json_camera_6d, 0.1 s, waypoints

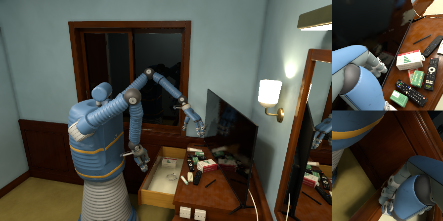R -185 492 1764, 32 92 21, -6 -20 98, 0, tips 26 65 198, 42 83 200, 11 83 200, -19 65 101. L 241 198 1953, -2 95 31, -76 -21 61, 154, tips 26 17 196, 37 -167 198, 7 -168 200, -22 -169 194. Camera 1195, 1 -95 -31
{"right": {"position": [-0.185, 0.492, 1.764], "rotation": [-0.945, 0.326, 0.012, -0.057, -0.202, 0.978], "gripper": 0.000, "thumb": [0.026, 0.065, 0.198], "index": [0.042, 0.083, 0.200], "middle": [0.011, 0.083, 0.200], "ring": [-0.019, 0.065, 0.101]}, "left": {"position": [0.241, 0.198, 1.953], "rotation": [-0.649, 0.227, -0.726, -0.761, -0.215, 0.613], "gripper": 0.154, "thumb": [0.026, 0.017, 0.196], "index": [0.037, -0.167, 0.198], "middle": [0.007, -0.168, 0.200], "ring": [-0.022, -0.169, 0.194]}}

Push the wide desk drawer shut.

{"right": {"position": [-0.214, 0.521, 1.784], "rotation": [-0.889, 0.458, -0.028, -0.100, -0.133, 0.986], "gripper": 0.000, "thumb": [0.026, 0.066, 0.197], "index": [0.042, 0.082, 0.200], "middle": [0.011, 0.083, 0.199], "ring": [-0.019, 0.065, 0.100]}, "left": {"position": [0.242, 0.199, 1.953], "rotation": [-0.641, 0.229, -0.733, -0.768, -0.211, 0.605], "gripper": 0.154, "thumb": [0.026, 0.017, 0.196], "index": [0.037, -0.167, 0.198], "middle": [0.007, -0.168, 0.200], "ring": [-0.022, -0.169, 0.194]}}
